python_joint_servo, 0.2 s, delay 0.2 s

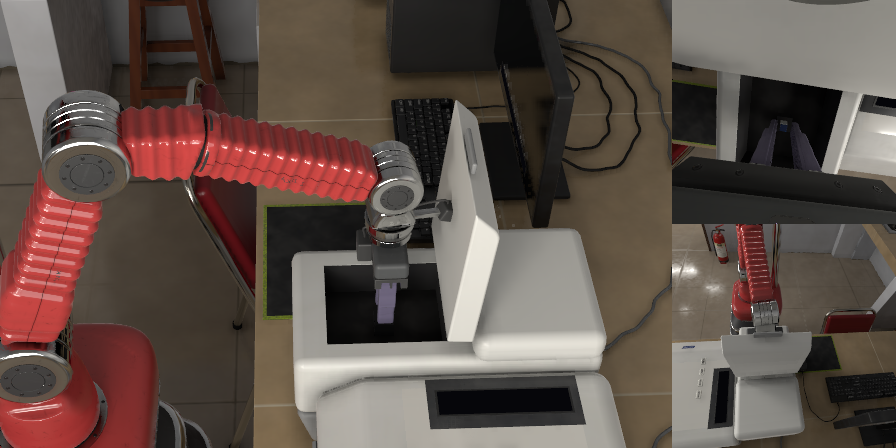R joints -7 15 97 0 68 6, 545 66 205, 0 1 -100, 1 -100 -1, 25. Camera 422 -1017 1523, 3 69 -72, 100 -4 0
arm.servo_j([-0.121, 0.258, 1.693, 0.008, 1.188, 0.112])
arm.gripper.move(0.025)

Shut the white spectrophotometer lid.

arm.servo_j([-0.126, 0.211, 1.563, -0.001, 1.340, 0.120])
arm.gripper.move(0.065)
